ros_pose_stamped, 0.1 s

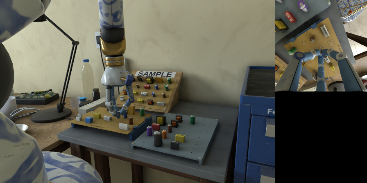R 506 133 53, -1 0 -100, -51 86 0, 8, tips 0 -13 146, 10 6 146, -11 6 146. Base. Camera -13 -245 277, 84 49 -24, 49 -87 -5
pose: {position: {x: 0.5060, y: 0.1325, z: 0.0527}, orientation: {x: 0.265, y: -0.964, z: -0.001, w: 0.006}}
gripper: {position: 0.0081}
thumb: {thumb_x: 0.0000, thumb_y: -0.0126, thumb_z: 0.1461}
index: {index_x: 0.0101, index_y: 0.0056, index_z: 0.1463}
middle: {middle_x: -0.0105, middle_y: 0.0058, middle_z: 0.1460}
base: {forward: 0.0000, left: 0.0000, turn_left: 0.000}

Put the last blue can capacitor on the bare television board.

pose: {position: {x: 0.5061, y: 0.1326, z: 0.0515}, orientation: {x: 0.263, y: -0.965, z: -0.001, w: 0.004}}
gripper: {position: 0.0000}
thumb: {thumb_x: 0.0000, thumb_y: -0.0051, thumb_z: 0.1424}
index: {index_x: -0.0003, index_y: -0.0001, index_z: 0.1407}
middle: {middle_x: -0.0001, middle_y: 0.0002, middle_z: 0.1403}
base: {forward: 0.0001, left: 0.0000, turn_left: 0.000}
